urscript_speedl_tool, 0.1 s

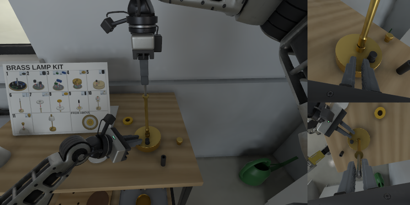R -26 165 344, 0 100 0, -7 0 100, 14. L -63 401 312, 67 51 55, 63 1 -77, 12. Base. Head -24 36. Camera 1248, 0 59 81, 100 0 0

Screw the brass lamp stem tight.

speedl(in_tool([-0.002, -0.001, 0.008, 0.01, 0.01, -1.97]), a=5) # right
rq_move(223) # right
speedl(in_tool([0.000, 0.000, 0.000, 0.00, 0.00, 0.00]), a=5) # left
rq_move(227) # left
set_base([0.000, 0.000, 0.00])
set_head([0.00, 0.00])
